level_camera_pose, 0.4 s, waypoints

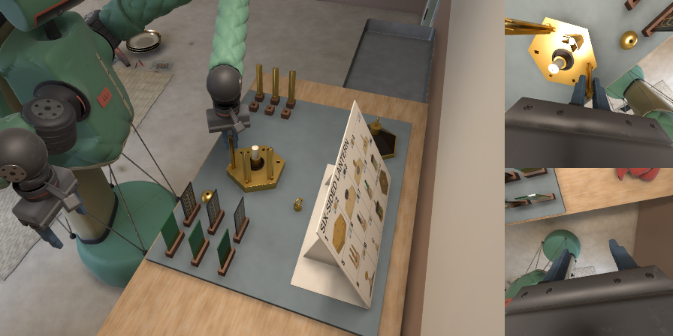R -393 644 422, 0 100 0, -30 0 -96, 72. L -88 772 771, 0 100 0, -99 0 -17, 13. Base. Camera 918, -3 75 66, 100 3 0
R402661356500600500470500404072 L478693443500600500401500483013 B500500500

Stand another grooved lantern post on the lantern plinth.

L478695443500600500401500483000
